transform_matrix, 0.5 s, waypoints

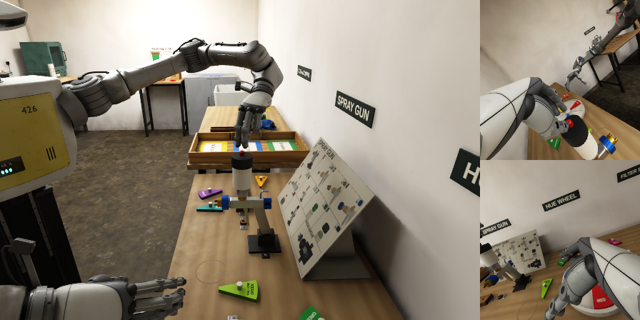R 616 -60 200, -8 84 -53, 97 18 13, 104, tips 9 -10 133, 25 112 135, 6 113 135, -11 113 131. L 606 310 346, 0 -34 -94, -26 91 -33, 18, tips 16 -33 134, 26 -68 135, 6 -68 135, -11 -44 71. Base. Camera 938 -295 596, -45 80 -40, 87 49 -1
right matrix: -0.209 0.974 -0.083 0.616 0.510 0.181 0.841 -0.060 0.835 0.134 -0.534 0.200; gripper: 0.104; thumb: 0.009 -0.010 0.133; index: 0.025 0.112 0.135; middle: 0.006 0.113 0.135; ring: -0.011 0.113 0.131
left matrix: -0.967 -0.255 -0.001 0.606 -0.240 0.909 -0.342 0.310 0.088 -0.331 -0.940 0.346; gripper: 0.018; thumb: 0.016 -0.033 0.134; index: 0.026 -0.068 0.135; middle: 0.006 -0.068 0.135; ring: -0.011 -0.044 0.071
base: 0.000 0.000 0.000

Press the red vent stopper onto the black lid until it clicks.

right matrix: -0.208 0.975 -0.083 0.616 0.512 0.181 0.839 -0.061 0.833 0.132 -0.537 0.199; middle: 0.007 0.113 0.135
left matrix: -0.967 -0.255 -0.001 0.606 -0.239 0.909 -0.342 0.310 0.088 -0.331 -0.940 0.345; gripper: 0.037; thumb: 0.029 -0.101 0.105; index: 0.029 -0.149 0.111; middle: 0.004 -0.163 0.113; ring: -0.019 -0.149 0.113
base: 0.000 0.001 0.000
